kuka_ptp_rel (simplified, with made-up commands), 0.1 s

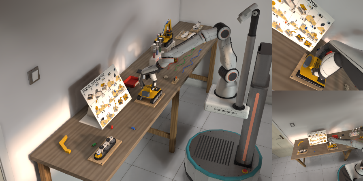R joints -37 11 106 -52 48 56, 586 301 125, 0 0 -100, 99 -12 0, 49, tips 21 31 176, 34 101 178, 9 102 178, -14 61 79, -31 60 72. Torso joints 426. Base. Camera -134 2365 1447, 31 -79 -53, -93 -37 0

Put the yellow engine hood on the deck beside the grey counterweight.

PTP_REL {A1 -0.03, A2 0.45, A3 0.41, A4 -0.45, A5 -0.76, A6 1.10}
GRIP(34.1)
